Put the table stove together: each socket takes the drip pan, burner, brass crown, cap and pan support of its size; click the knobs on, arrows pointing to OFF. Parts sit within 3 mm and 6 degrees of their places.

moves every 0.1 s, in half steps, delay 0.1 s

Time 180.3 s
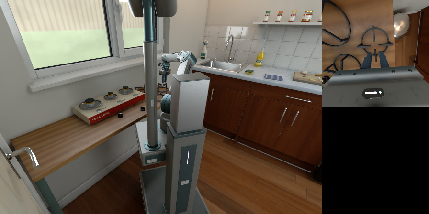C529 R511632610493600506570500572022e549561527

R500500500
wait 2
R500504496
R500510492
R502518492
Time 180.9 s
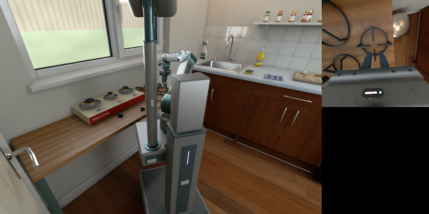C529 R511633609493600506570500572022e550560526

R500526494
R500530496
R500526498
R500520500
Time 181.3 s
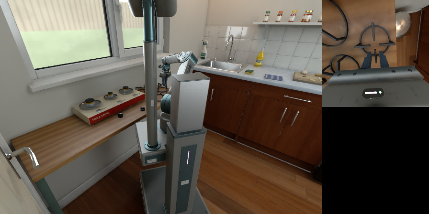C529 R511638608493600506570500572022e550562527

R500514500
R500508500
hold
hold
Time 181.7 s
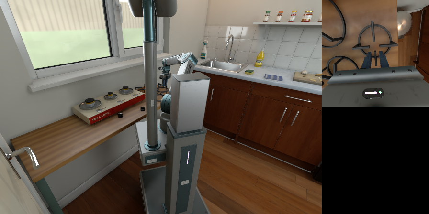C529 R511641608493600506570500572022e551562527

R500498500500500500478
hold
hold
hold
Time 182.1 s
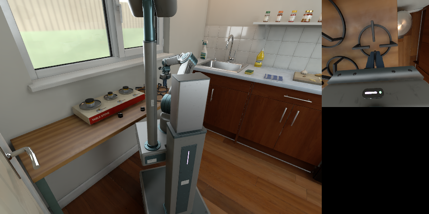C529 R511641608493600506570500572006e551562527

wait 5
R500498500
hold
hold
R498478500
R496456496500502500500
R484424487500504500500e491466484
R469402477500506500500e485456475
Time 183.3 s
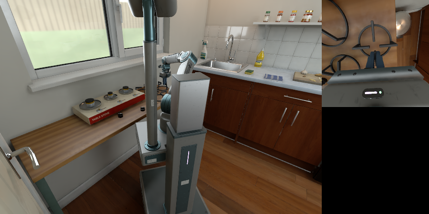C529 R510632607494600506571500570006e549558525

R446406458500508500500
R424428441500512500500
R411452432500516500500
R405466428500516502500e465450467
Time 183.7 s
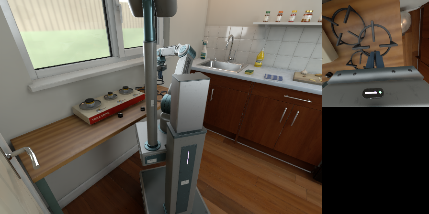C529 R495616595495600507577500564006e543546518

R403472426500516502500e465456471
R403472426500518502500e459458470
R401472426500518502500e453462470
R403472426500516500500e451466472
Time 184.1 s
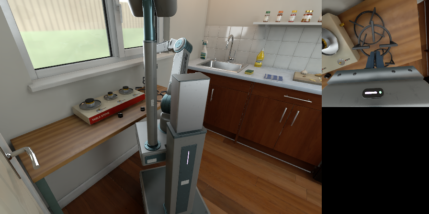C529 R474611579495600508585500553006e534537511

R403472426500516500500e449470474
R403474424500516502500
R403482424500518502500
R403488424500518500500
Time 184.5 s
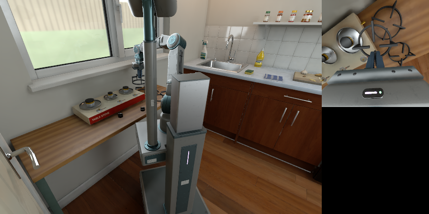C529 R453606563496600508591500541005e522530505

R401494424500516500500e444492490
R401498424500516502500e444498496
R403498424500518502500e440500496
R401498424500518500500
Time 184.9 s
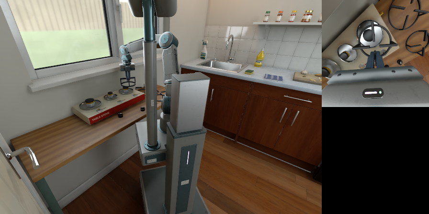C529 R431606546498600509596500529005e509529503

R401498424500518500500
R405502426500518502500
R413518432500516502500
R426534441500512502500e440524508
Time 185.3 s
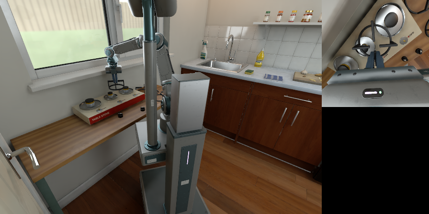C529 R411607530499600509599500516005e494532502

R449536462500508500500
R475528479500504500500
R492514492
hold
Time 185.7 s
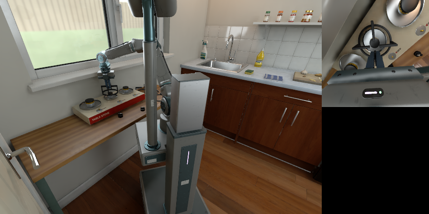C529 R403614525499600509599500512005e487535503

hold
R500496500
R500500500
R500510500
R500522498502500500500
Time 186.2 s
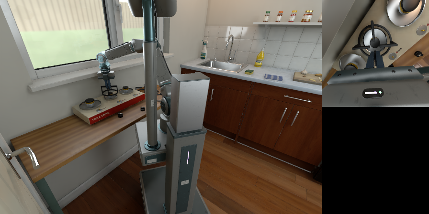C529 R403614525499600509599500512005e487535504

R498526498
R500524498
R502522500
R500520500
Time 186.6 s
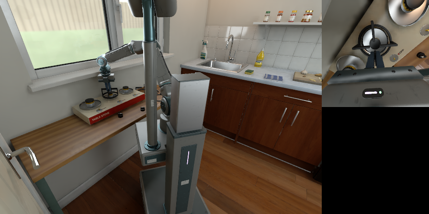C529 R403620525499600509599500512005e486536504

R500516500
R500512500500500500515
R500506500
hold
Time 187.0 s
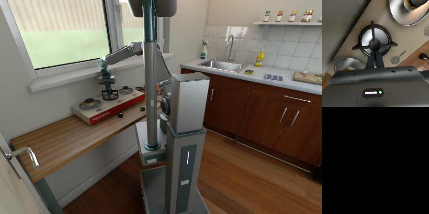C529 R403624525499600509599500512019e485537505

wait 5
R502500500
hold
hold
hold
R502480500
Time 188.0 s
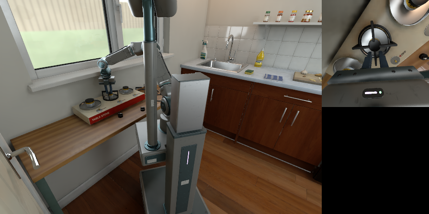C529 R403624525499600509599500512020e485537505

R508460500
R532450505500498502500e539474488
R562454512500494502500e561466482
R595472522500492500500e579460475
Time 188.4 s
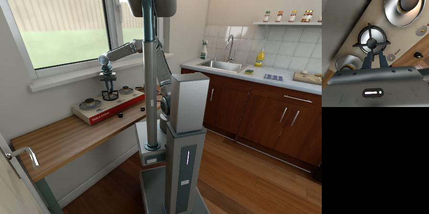C529 R410614526498600510599501514020e493532502

R615492527500490500500e587460467
R623506531500490500500e586464461
R623514531500490500500e578470459
R621520533500488498500e570476461
